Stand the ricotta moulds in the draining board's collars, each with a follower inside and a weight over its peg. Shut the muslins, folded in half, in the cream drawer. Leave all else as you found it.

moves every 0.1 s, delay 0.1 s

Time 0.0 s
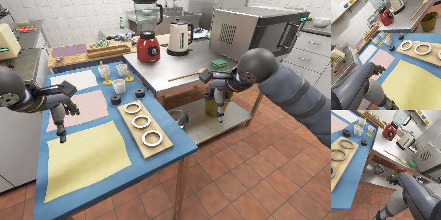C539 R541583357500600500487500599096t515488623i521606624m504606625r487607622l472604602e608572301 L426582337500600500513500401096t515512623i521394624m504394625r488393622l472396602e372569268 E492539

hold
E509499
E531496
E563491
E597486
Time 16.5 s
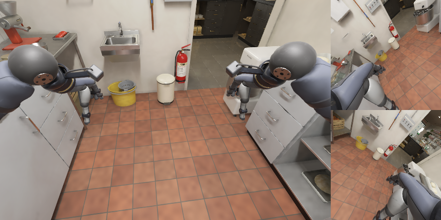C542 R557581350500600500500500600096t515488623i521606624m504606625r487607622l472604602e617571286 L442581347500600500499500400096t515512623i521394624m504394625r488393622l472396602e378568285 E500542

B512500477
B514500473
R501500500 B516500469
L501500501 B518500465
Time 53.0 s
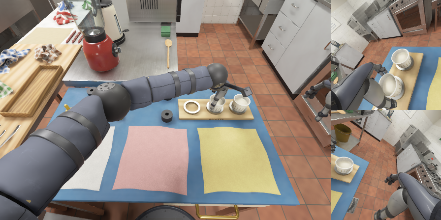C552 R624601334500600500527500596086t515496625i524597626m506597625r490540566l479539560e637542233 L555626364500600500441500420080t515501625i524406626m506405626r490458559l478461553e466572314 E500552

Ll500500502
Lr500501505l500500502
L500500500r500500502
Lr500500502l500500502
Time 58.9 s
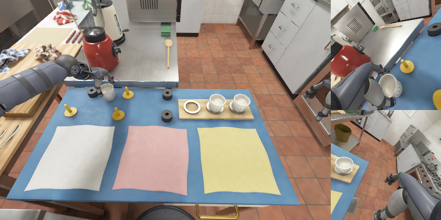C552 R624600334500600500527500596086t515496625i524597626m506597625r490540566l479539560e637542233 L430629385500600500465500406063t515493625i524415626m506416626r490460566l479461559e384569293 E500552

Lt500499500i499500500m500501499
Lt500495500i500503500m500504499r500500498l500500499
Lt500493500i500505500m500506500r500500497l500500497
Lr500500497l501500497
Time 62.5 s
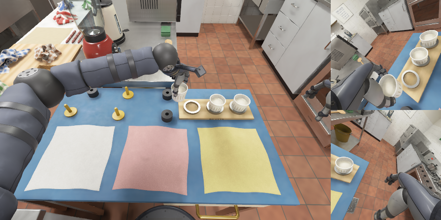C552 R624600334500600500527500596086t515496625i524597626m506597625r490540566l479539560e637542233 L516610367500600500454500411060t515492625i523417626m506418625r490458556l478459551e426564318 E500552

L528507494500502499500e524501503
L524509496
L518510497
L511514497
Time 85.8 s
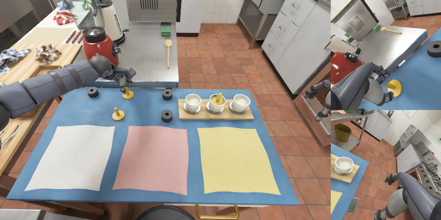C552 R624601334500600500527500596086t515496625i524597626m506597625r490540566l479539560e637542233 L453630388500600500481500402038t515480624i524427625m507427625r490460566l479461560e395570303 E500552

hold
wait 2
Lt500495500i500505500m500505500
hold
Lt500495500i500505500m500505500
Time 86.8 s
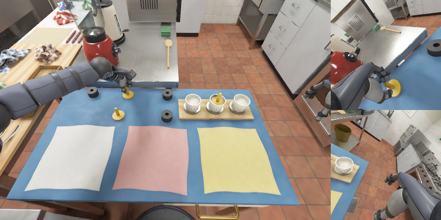C552 R624601334500600500527500596086t515496625i524597626m506597625r490540566l479539560e637542233 L453631388500600500481500402022t515472624i524435625m507435625r490460566l479461560e396571303 E500552

Lt500496500i500505500m500505500
Lt500495500i500505500m500505500
Lt500495500i500505500m500505500
Lt500495500i500505500m500505500
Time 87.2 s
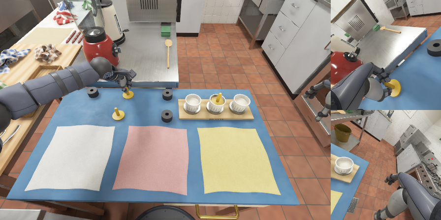C552 R624601334500600500527500596086t515496625i524597626m506597625r490540566l479539560e637542233 L453631388500600500481500402011t515467625i524441625m507441625r490460566l479461560e396571303 E500552

Lt500500499i499506500m500500499
Lt500495498i499502499m500502498
Lt501490497i499502498m499504498r500499498l500500498
Lt501489497r500500497
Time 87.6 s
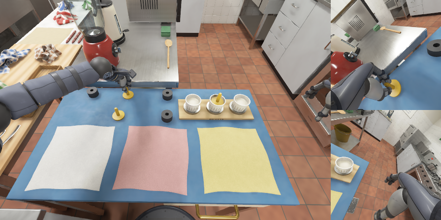C552 R624601334500600500527500596086t515496625i524597626m506597625r490540566l479539560e637542233 L453631388500600500481500402007t515466624i524445626m507443625r490460566l479461560e396571303 E500552

Li499503499r500500497l501500497
Lt501492498i499504499m500505498r500500497
Lr500500497l501499498
Lt500492498r500500497l500500498
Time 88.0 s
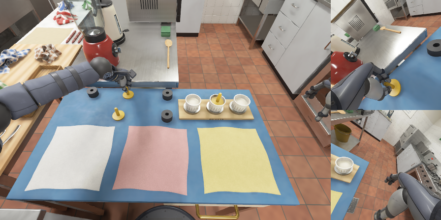C552 R624601334500600500527500596086t515496625i524597626m506597625r490540566l479539560e637542233 L453631388500600500481500402006t515464624i524444625m506443625r490460563l479461557e396571303 E500552

hold
Lr500500497l500500498
L500497500
L500490500
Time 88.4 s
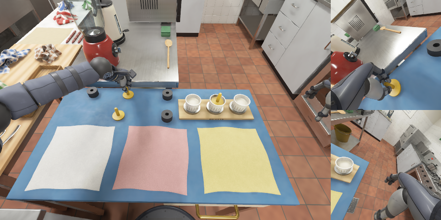C552 R624601334500600500527500596086t515496625i524597626m506597625r490540566l479539560e637542233 L453631388500600500481500402006t515465625i524444625m506443625r490460559l479460554e396571303 E500552

L500482500r500499499l500499498
L500475500
L504469498
L511465497499501500500r499499499l500499499e501483505
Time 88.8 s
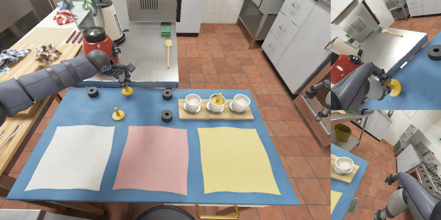C552 R624601334500600500527500596086t515496625i524597626m506597625r490540566l479539560e637542233 L453623388500600501481501402006t515464625i524444625m506443625r490459558l478459552e395569303 E500552

L520468494499503501500e505484507
L530473491500504500500e509488509
L537481489500505500500r500499499e513493510
L540488488500505500500e516496511
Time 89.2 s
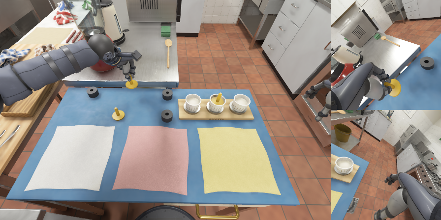C552 R624600334500600500527500596086t515496625i524597626m506597625r490540566l479539560e637541233 L463610385500600500477500403006t515464625i524444625m506443625r490458557l478458551e396562306 E500552

L541494488500505500500e518498511
L541496488500505500500e521499512
L541496487500505500500e521500511
L542497487500505500500e523500511
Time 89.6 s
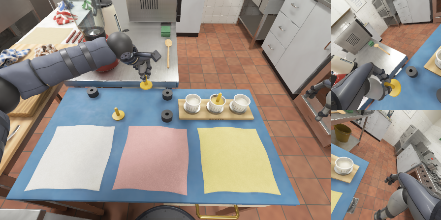C552 R624600334500600500527500596086t515496625i524597626m506597625r490540566l479539560e637542233 L480607379500600500470500405006t515464625i524444625m506443625r490458556l478458551e404561310 E500552

L542498487500505500500e524498511
L542498487500505500500
L541498487500505500500
L540497488500505499500
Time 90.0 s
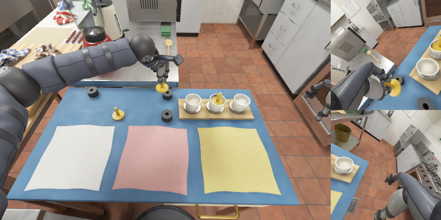C552 R624600334500600500527500596086t515496625i524597626m506597625r490540566l479539560e637542233 L498606374500600500463500407006t515464625i524444625m506443625r490458556l478458551e414561315 E500552

L539498489500505499500
L537499489500504500500
L534500490500504500500
L530501491500503500500
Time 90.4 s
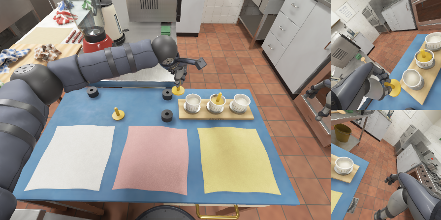C552 R624600334500600500527500596086t515496625i524597626m506597625r490540566l479539560e637542233 L515606369500600500457500410006t515464625i524444625m506443625r490458556l478458551e426561318 E500552

L527502493500503500500e521497503
L524503493
L520504495500502500500
L516506495
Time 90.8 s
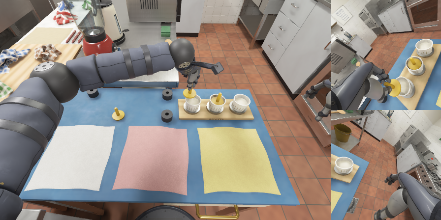C552 R624600334500600500527500596086t515496625i524597626m506597625r490540566l479539560e637542233 L526607366500600500454500411006t515464625i524444625m506443625r490458556l478458551e436561320 E500552

L511507497500501499500
L505509498
L501508499
L499504500
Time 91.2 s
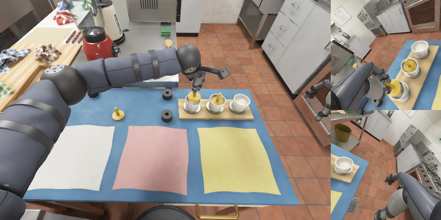C552 R624600334500600500527500596086t515496625i524597626m506597625r490540566l479539560e636542233 L530610365500600500452500412006t515464625i524444625m506443625r490458556l478458551e440563319 E500552

hold
hold
hold
L499503499t499492497
L498507499
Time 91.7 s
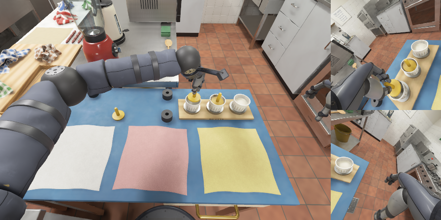C552 R624600334500600500527500596086t515496625i524597626m506597625r490540566l479539560e636542233 L530611365500600500452500412006t515464624i524444625m506443625r490458556l478458551e440564319 E500552

L499510499
L500510500
L500510500
L499509500
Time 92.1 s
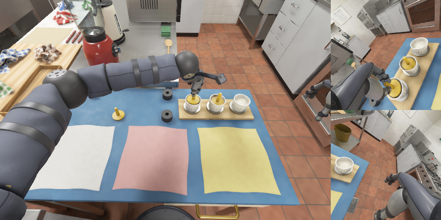C552 R624600334500600500527500596086t515496625i524597626m506597625r490540566l479539560e637542233 L529615364501600500452500412006t515465624i524444625m506443625r490458556l478458551e440566319 E500552

L499507500
L500505500
Lt500491497r500499500
L500501499
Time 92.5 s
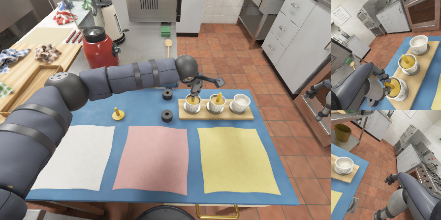C552 R624600334500600500527500596086t515496625i524597626m506597625r490540566l479539560e637542233 L529618364500600500452500412006t515465624i524444625m506443625r490458556l478458551e440567319 E500552

Li499504498
hold
Lt500493498i499503499m500504499
Lt500498500i500501500m500501500
Lt500501500i500499500m500499500
Lt500502500i500498500m500498500
Lt500503500i500497500m500497500
Lt500504500i500496500m500496500
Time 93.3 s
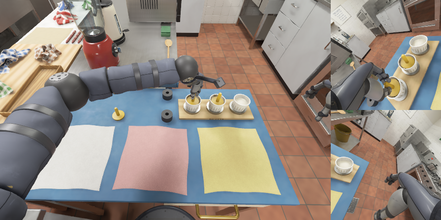C552 R624600334500600500527500596086t515496625i524597626m506597625r490540566l479539560e637542233 L529618364500600500452500412010t515467624i524442625m506441626r490457556l478458551e440568319 E500552

Lt500511500i500487500m500488500r500502503l500502504
Lt500512500i500485500m500486500r500501503l500501503
Lr500502506l501502505
Lr500501505l501500503
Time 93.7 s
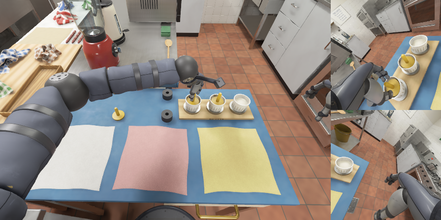C552 R624600334500600500527500596086t515496625i524597626m506597625r490540566l479539560e637542233 L529618364500600500452500412035t514478624i524428625m506428626r490458559l478460554e440568319 E500552

Lr500500504l500500503
Lr500500502l500500502
Lr500500502
Ll500500501
Lr500500502l501500501
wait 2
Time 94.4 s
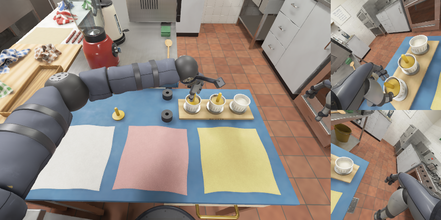C552 R624600334500600500527500596086t515496625i524597626m506597625r490540566l479539560e637542233 L529618364500600500452500412040t514480624i524426625m506426626r490459566l479460559e440568319 E500552

L500493500t501508500i500492500m500492500l500500501
L500486500t501513500i500487500m500487500
L498479500
L495476501500499501500e498483503
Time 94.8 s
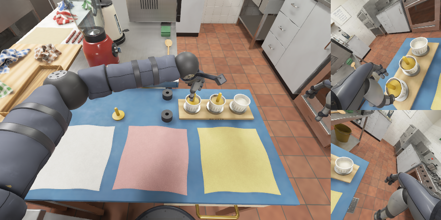C552 R624600334500600500527500596086t515496625i524597626m506597625r490540566l479539560e636542233 L529613364500600500452500412062t515491624i524414625m506414626r490459566l479461560e439565319 E500552

L486478503500496501500
L476484505500492500500
L469491506500490499500
L467494506500489500500
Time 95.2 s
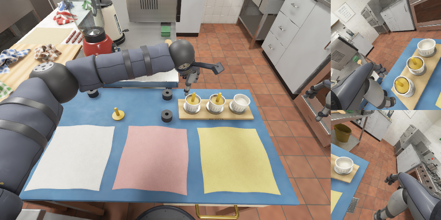C552 R624600334500600500527500596086t515496625i524597626m506597625r490540566l479539560e636542233 L522606366500600500459500409065t515493624i524413625m506413625r490459566l479461560e435561320 E500552

L467497506500489501500
L469498507500489500500
L469500507500489500500
L468501506500489500500e481497496
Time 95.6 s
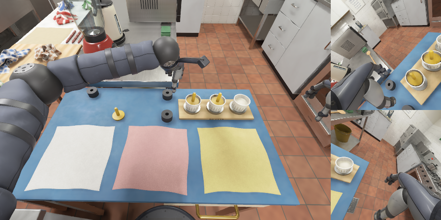C552 R624600334500600500527500596086t515496625i524597626m506597625r490540566l479539560e637542233 L509605369500600500475500403065t515493624i524413625m506413625r490459566l479461560e426561318 E500552

L468501506500489500500
L469501506500488500500
L470502506500488501500
L470502506499488501500
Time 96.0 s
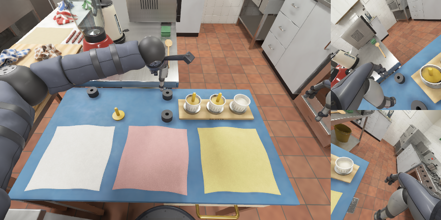C552 R624600334500600500527500596086t515496625i524597626m506597625r490540566l479539560e637542233 L495605372501600500492500400065t515493624i524413625m506413625r490459566l479461560e418561316 E500552

L470502507499488500500
L469502507500489500500
L470502506500489500500e487499495
L470503506500488500500e487497495
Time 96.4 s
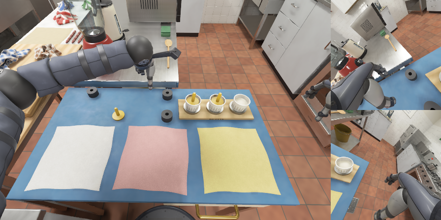C552 R624600334500600500527500596086t515496625i524597626m506597625r490540566l479539560e637542233 L482606375500600500509500400065t515493624i524413625m506413625r490459566l479461560e412561314 E500552

L470503506500488500500
L470503506500488501500
L470503506500488501500
L471504506500488500500
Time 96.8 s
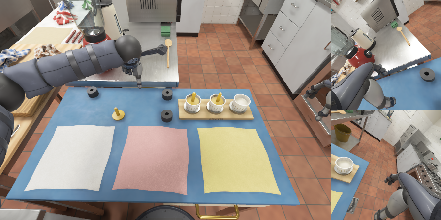C552 R624600334500600500527500596086t515496625i524597626m506597625r490540566l479539560e637542233 L469607377500600500527500404065t515493624i524413625m506413625r490459566l479461560e406561312 E500552

L470504506500488500500
L470504506500488500500
L470504507500488500500
L470505507500489500500e491498495
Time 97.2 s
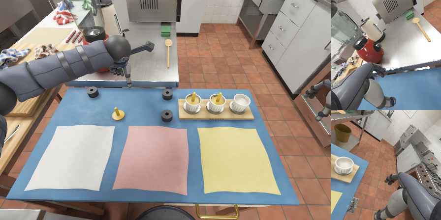C552 R624600334500600500527500596086t515496625i524597626m506597625r490540566l479539560e637542233 L457609380500600500543500410065t515493624i524413625m506413625r490459566l479461560e402562309 E500552

L470505506500489500500
L470505506500488501500
L470506506500488501500
L470506506500489500500
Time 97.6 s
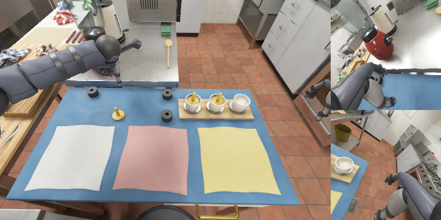C552 R624600334500600500527500596086t515496625i524597626m506597625r490540566l479539560e637542233 L444611383500600500558500419065t515493624i524413625m506413625r490459566l479461560e399562307 E500552

L470506506500489500500
L469507506500489500500
L468507506500489500500
L468508506501489500500e496499498
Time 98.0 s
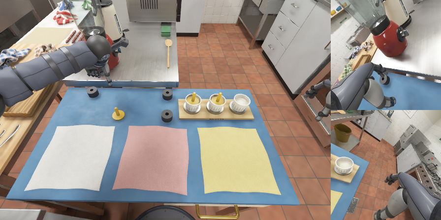C552 R624600334500600500527500596086t515496625i524597626m506597625r490540566l479539560e637542233 L429615386500600499572499431065t515493624i524413625m506413625r490459566l479461560e396564305 E500552

L469509506501489500500
L470509505500490500500
L472511505500491501500
L474514504500492501500
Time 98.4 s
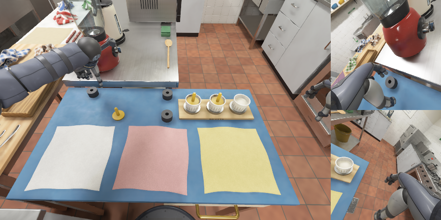C552 R624600334500600500527500596086t515496625i524597626m506597625r490540566l479539560e637542233 L418618388501600500581499441065t515493624i524413625m506413625r490459566l479461560e395564304 E500552

L479517503500493500500
L483519503500495500500
L490521502500497500500
L496522501
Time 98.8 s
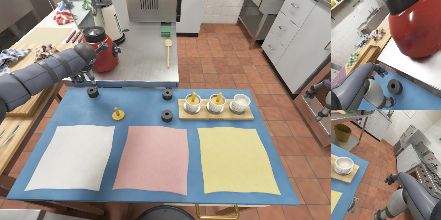C552 R624600334500600500527500596086t515496625i524597626m506597625r490540566l479539560e637542233 L409626390500600500586500449065t515493624i524413625m506413625r490459566l479461560e395567304 E500552

L500520500
L500518500
L500514500
L500511499
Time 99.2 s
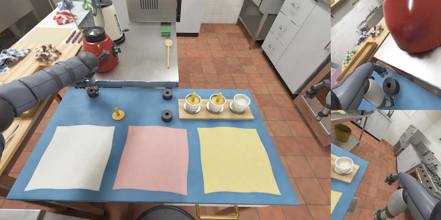C552 R624600334500600500527500596086t515496625i524597626m506597625r490540566l479539560e637542233 L409634390500600500586500449065t515493624i524413625m506413625r490459566l479461560e397571304 E500552

hold
L500501500
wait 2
Lt500495500i500505500m500504500
Lt500494500i500506500m500505500
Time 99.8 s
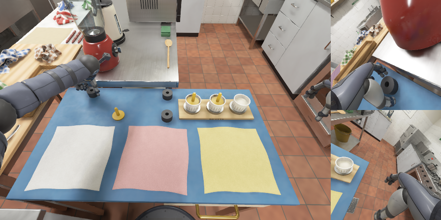C552 R624600334500600500527500596086t515496625i524597626m506597625r490540566l479539560e637542233 L409636390500600500586500449065t515493624i524413625m506413625r490459566l479461560e398572304 E500552

Lt500494500m500505500
Lt500495500i500505500m500505500
Li500505500m500505500
Lt500496500i500505500m500505500
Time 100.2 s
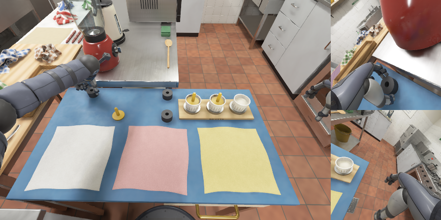C552 R624600334500600500527500596086t515496625i524597626m506597625r490540566l479539560e637542233 L409636390500600500586500449053t515487624i524419625m506419626r490459566l479461560e398572304 E500552

Lt499496500i500505500m500505500
Lt499496500i499500500m500506500
Lt499500500i499500500m500501500
Lt501492499i499504500m500504499r500500498l500500499
